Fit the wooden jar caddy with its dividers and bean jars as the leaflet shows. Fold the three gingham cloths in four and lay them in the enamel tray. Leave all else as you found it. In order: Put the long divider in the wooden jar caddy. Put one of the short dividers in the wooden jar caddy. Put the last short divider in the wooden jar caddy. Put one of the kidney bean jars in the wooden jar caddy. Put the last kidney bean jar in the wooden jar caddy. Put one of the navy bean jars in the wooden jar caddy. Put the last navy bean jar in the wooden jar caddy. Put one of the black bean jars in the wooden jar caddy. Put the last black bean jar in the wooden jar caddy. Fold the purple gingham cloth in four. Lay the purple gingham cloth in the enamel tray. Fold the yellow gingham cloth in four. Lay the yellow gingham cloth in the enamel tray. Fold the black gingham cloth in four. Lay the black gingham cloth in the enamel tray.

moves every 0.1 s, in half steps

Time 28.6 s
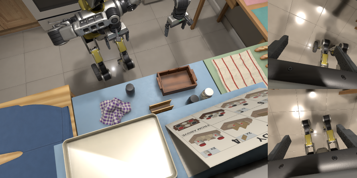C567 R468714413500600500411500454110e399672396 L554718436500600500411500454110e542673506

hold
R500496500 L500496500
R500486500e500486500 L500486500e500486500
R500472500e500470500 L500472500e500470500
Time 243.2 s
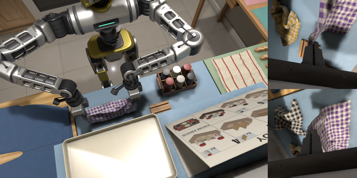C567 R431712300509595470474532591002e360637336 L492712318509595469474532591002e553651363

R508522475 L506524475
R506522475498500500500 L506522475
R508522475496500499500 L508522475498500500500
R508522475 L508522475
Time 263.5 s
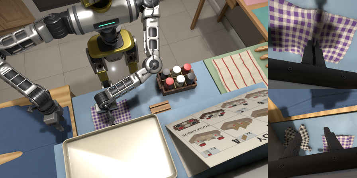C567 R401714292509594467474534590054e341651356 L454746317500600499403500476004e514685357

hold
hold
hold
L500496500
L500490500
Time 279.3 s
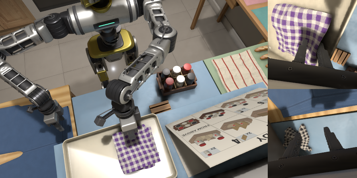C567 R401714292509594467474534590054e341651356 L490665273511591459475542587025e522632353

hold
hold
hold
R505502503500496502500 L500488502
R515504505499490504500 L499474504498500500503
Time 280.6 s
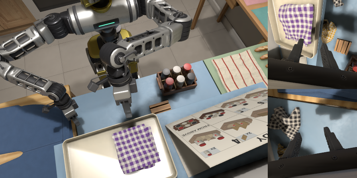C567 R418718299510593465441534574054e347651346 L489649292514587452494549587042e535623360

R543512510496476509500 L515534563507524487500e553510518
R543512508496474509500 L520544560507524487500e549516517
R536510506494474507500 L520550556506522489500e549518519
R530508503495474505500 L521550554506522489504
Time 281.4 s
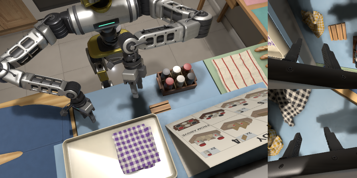C567 R434723301513592462415530543054e359651335 L498669316513588454534540585049e556631368

R530508494494474507500e522496482 L530564523507524487500
R531510497494474507500e524502483 L532566513505524487503
R531510497495474505500e526498483 L531566507503526486500
R531510497497476505500e526500483 L532568505505526487500
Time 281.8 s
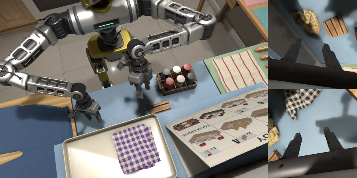C567 R440725300516591462406527523054e364650331 L504684320513588455554532578052e563639373

R531508497494476507500 L532568505505524489500
R533510497494474507500 L532570505505524489500
R534510495494474507500 L532568505503524486500
R532510495494474507500 L532566505503526486500
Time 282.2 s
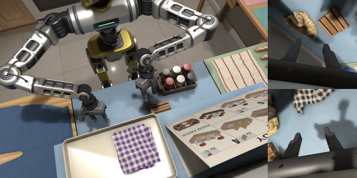C567 R448727299519590461402522503054e371651327 L512700321513588455570524567052e569646377

R531510497497474505500 L533566501505526487500
R532510495497476505500 L534566495505526487500
R532510493494476507500 L534564487503526488500
R537510492494474507500 L533562481503524488500
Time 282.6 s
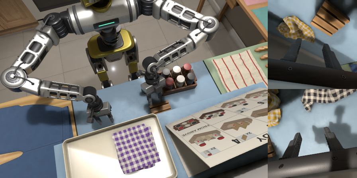C567 R455729297522590462403516483054e377651325 L519714320513588455584514552052e572652381

R546510486495474505500 L532560474503524488500
R555512482493476505500 L532558468502526490500
R558512478493476505500 L534558465503526488500e498510498
R559512476495476505500 L534556465503526488500
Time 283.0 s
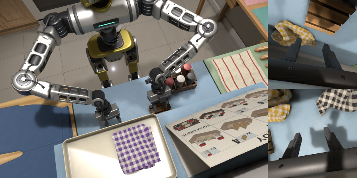C567 R467732293525589463407511464054e388652321 L526728313512588455594505534052e573656382

R557512476495478505500 L532548458502522490500
R557512476493478505500 L533544452501514494500
R557512476493476505500 L532536446500508498500
R557512476495476505500 L531528441
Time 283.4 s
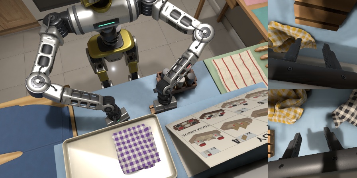C567 R479735288528589463415505448054e400654319 L534738302511588455597500523052e570660378

R552510479495480503500 L527522442
R545510481495482503500 L526518448
R534506485495486503500 L519512459
R523504489498490502500 L512508472
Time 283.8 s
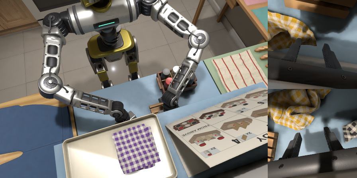C567 R489737284530588464423501436054e410657320 L539742291510588455597500522052e565663373

R511502494 L507504487
hold
R502500502498500500500
hold
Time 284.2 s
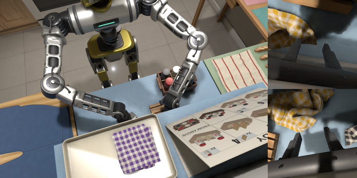C567 R491737283531588465424500434054e411657320 L540743289510588454597500522052e564663373

R500500500
L500500500500498500497
L502502498499498504500
L503504495496498509495
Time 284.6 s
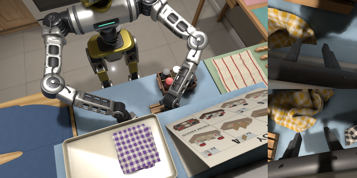C567 R491737283531588464424500434054e411657320 L540743289510588454597501523049e564664373

L508508492495498515500
L510512490495496521493
L511512486494496527500
L509514486492496527495
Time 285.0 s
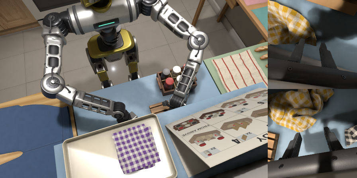C567 R491737283531588464424500434054e411657320 L542745287497587451595518525036e566667375

L509516486493496523500
L505518485494498517500
L502520484498498508500
L500522484
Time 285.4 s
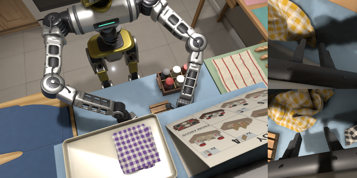C567 R491737283531588464424500434054e411657320 L544749283487584447591531527031e565672376

L497522485
L496520489
L498514491
L499510494
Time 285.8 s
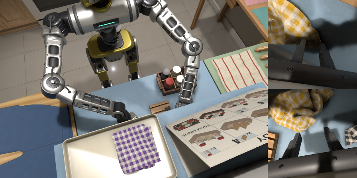C567 R491737283531588464424500435054e411657320 L543753281487584448591530527031e561675373

hold
hold
L502500500500500500497
hold
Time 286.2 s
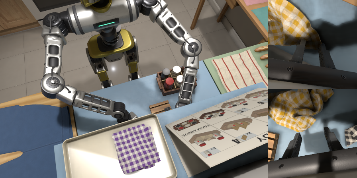C567 R491737283531588464424500434054e411657320 L543754280487584448591530527028e560676373

hold
hold
hold
L500500500500500500490
hold
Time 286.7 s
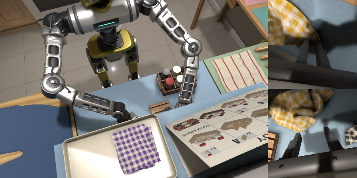C567 R491737283531588464424500434054e411657320 L543754280487584448591530527018e560676373

L500502498
hold
L498500500500500500490
L498502500
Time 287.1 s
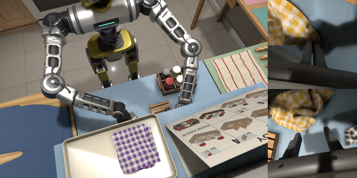C567 R491737283531588464424500434054e411657320 L543754280487584448591530527007e560676373

L500502498498500500494
hold
hold
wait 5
L500496502500500500510
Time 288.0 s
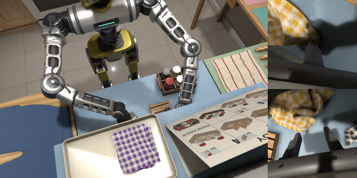C567 R491737283531588464424500434054e411657320 L543755280487584447591531527000e560676373

L501492504502500500509
L503488505
L501484506500500500507e513484507
L502482511500502502500e517480508
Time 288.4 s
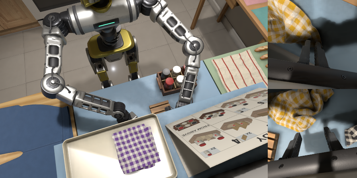C567 R491737283531588464424500434054e411657320 L543752281487584447591531526015e562674374

L506480511500502502517e517482508
L508480512e516486510
L508482510500500500512e515488514
Re506494499 L510484510
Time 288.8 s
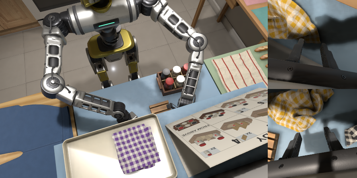C567 R491737283531588464424500435054e411657320 L545747284486584447591531526041e566671376

L510486508500500500505
L509490506
L505492505
hold
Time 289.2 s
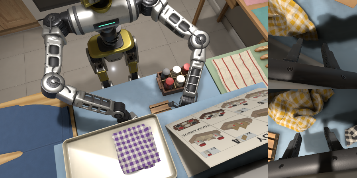C567 R491737283531588464424500434054e412656320 L547745285486584447591531526046e568669378

hold
hold
L497502497503502497500
L495504495504506493500
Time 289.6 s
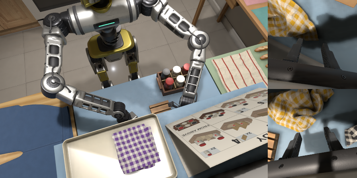C567 R491737283531588464424500434054e412656320 L546745285487585448592529525046e568669378

L494506490505510487500
L492508488506512481503
L489506485507514479500
L489508483509516477500
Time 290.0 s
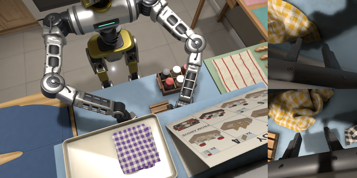C567 R491737283531588464424500435054e412656320 L544747282495588454597515517049e563669373

L489510483509518477500
L491512486507516477500
L494518490505510485500
L493522492502504492500
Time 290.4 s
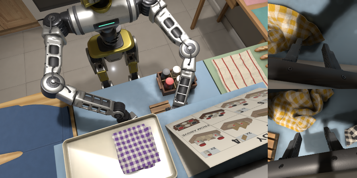C567 R491737283531588464424500435054e412656320 L542750279503591458600501507049e556670366

L497526495500502498500
L500524498
L500518500
L500512500
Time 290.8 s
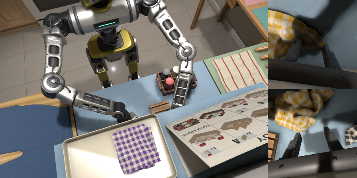C567 R491737283531588464424500434054e412656320 L542755279503591458600500507049e553673365

L500506498
hold
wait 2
L500502500
L500504500
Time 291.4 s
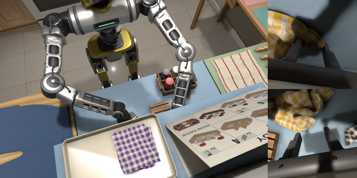C567 R491737283531588464424500434054e412656320 L542756279503591458600500507049e552674365

L500506500
L500506500
L500508502500500500492
hold
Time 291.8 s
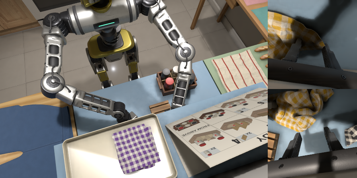C567 R491737283531588464424500434054e412656320 L542756279503591458600500507048e552674365

hold
hold
L500506502502500500492
hold
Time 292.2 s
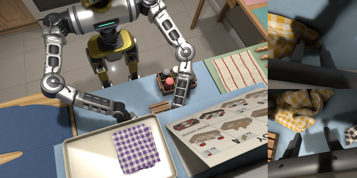C567 R491737283531588464424500435054e412656320 L542756279503591458600500507033e552674365

hold
hold
L500506502500500500491
hold
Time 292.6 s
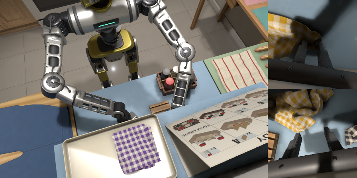C567 R491737283531588464424500434054e412656320 L542756279503591458600500507024e552674365

hold
L500508500
L500506500502500500492
L500506502
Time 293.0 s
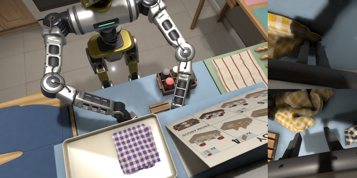C567 R491737283531588464424500434054e412656320 L542756278503591458600500507017e552674365

hold
hold
L500506502500500500493
hold
hold
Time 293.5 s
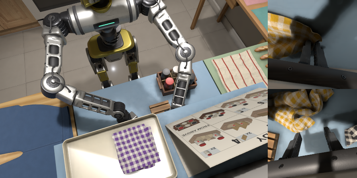C567 R491737283531588464424500434054e412656320 L542756278503591458600500507009e552674365

hold
L502508502502500500495
L502508502502500500495
hold
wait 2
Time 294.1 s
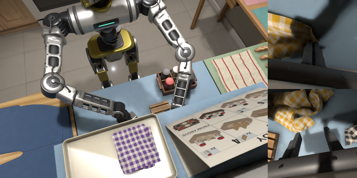C567 R491737283531588464424500434054e412656320 L542756278503591458600500507004e552674365

L502506502500500500490
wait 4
L500502500
L500504502
hold
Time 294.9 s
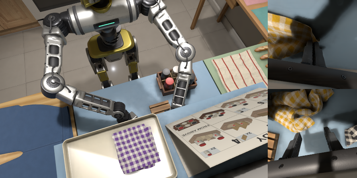C567 R491737283531588464424500434054e412656320 L542756278503591458600500507003e552674365

hold
L502500502502500500500
L502496502
L500490500
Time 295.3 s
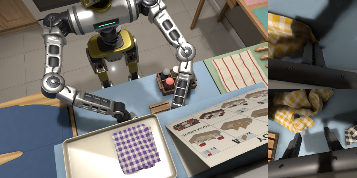C567 R491737283531588464424500434054e412656320 L542755279503591458600500507003e552674365

L500484500
L500482500
L500482498
hold
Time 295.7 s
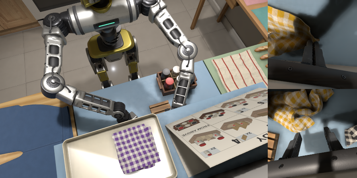C567 R491737283531588464424500434054e412656320 L542752279503591458600500507003e554672366

hold
hold
hold
R493498503502504498497 L493496505500498500500
R487496505505508495497 L483490511498496502500
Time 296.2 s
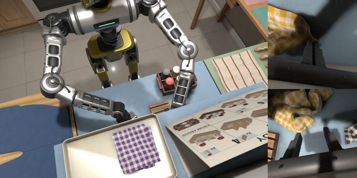C567 R490737283531588465423502436051e411656320 L541751279503591458600500508003e554671366

R478492507508514492500 L473484519498496502500
R473490510509518488500 L464480523497494503500
R468488513511522486500 L458476525497492503500
R464486515514524485500 L455474529497492503500
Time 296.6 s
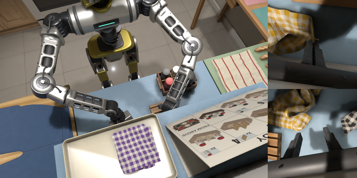C567 R484734286535588467415514449051e403655319 L533746285503590456599502513003e558667368

R462486514514526485500 L454474531497490505500
R462488514514526485500 L452474532498488508500
R464488515514524485500 L452474532500484510500e506482501
R464486513514524485500 L454474533501480513500
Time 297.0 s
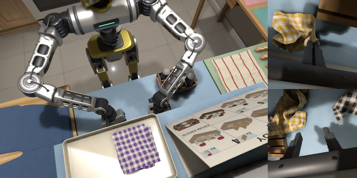C567 R475731289539587469410529468051e391655321 L522740292503589455597509523003e561663369

R462486512513526487500 L454474533503480513500
R462488514511526486500 L454474533503482513500
R462488514512524484500 L454474533501482513500
R462486512514524485500 L454474533501480513500
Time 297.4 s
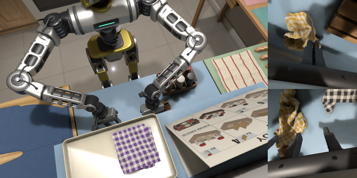C567 R467728292543585469410542490051e379656324 L512734299500590457591518537003e562661370

R464486513514526485500 L454474533501480513500
R464486513514526485500 L452474532501482513500
R464488513514524485500 L454470531501482513500
R465488511516522485500 L459466528503482513500
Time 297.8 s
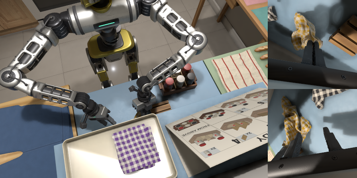C567 R459725295547583469416552512051e368657329 L502728307498590457583526550003e561661369

R467488511520518484500 L464464525505478513500
R471490512522514482500 L469464522507476514500
R471490512524512483500 L471462518509476514500
R471488512524510483500 L474458517511474517500
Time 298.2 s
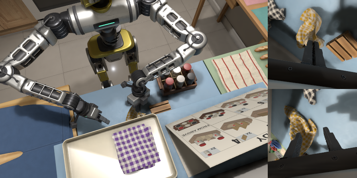C567 R452723298555581478425559531051e359656335 L495719311495592462569530566003e560659368

R471488510524510483500 L476456515509474516500
R473490510524512483500 L476454515509474514500
R473490510524512483500 L476454517509474514500e492480492
R471488510524510483500 L476456517509474514500e492478492
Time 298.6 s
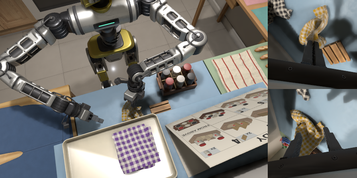C567 R445720300564576487437561548051e352657341 L490709315492594467550532580003e559655366

R471486510524510483500 L476454515509474514500
R473488510526512483500 L476454515511474515500
R474488508526512483500 L477454513511474515500
R472488508525512481500 L477454513509474514500
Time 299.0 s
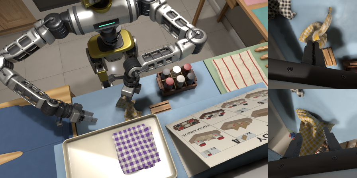C567 R439717302573568495450558565051e346658348 L484699318487595473529530591003e557651365

R471486510525512481500 L476454515509474516500
R473486510524510483500 L476454515509474516500
R478486507524510483500 L479452512509476514500
R480488506524512483500 L481450510510478512500
